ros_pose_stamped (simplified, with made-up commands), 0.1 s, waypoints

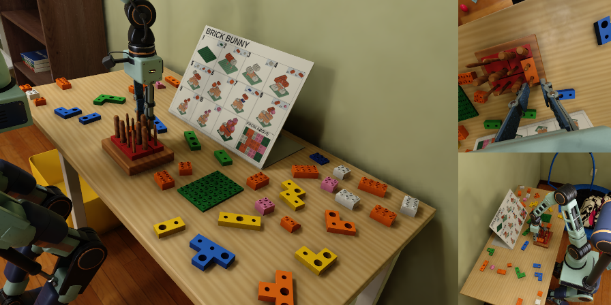R 358 -170 74, -1 0 -100, 4 100 0, 29. Base. Camera -88 -958 539, 59 60 -53, 74 -67 7
pose: {position: {x: 0.3576, y: -0.1704, z: 0.0735}, orientation: {x: -0.020, y: -1.000, z: -0.002, w: 0.003}}
gripper: {position: 0.0294}
base: {forward: 0.0000, left: 0.0000, turn_left: 0.000}

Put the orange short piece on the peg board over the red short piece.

pose: {position: {x: 0.3573, y: -0.1702, z: 0.0743}, orientation: {x: -0.026, y: -1.000, z: -0.002, w: 0.006}}
gripper: {position: 0.0377}
base: {forward: 0.0000, left: -0.0004, turn_left: 0.001}
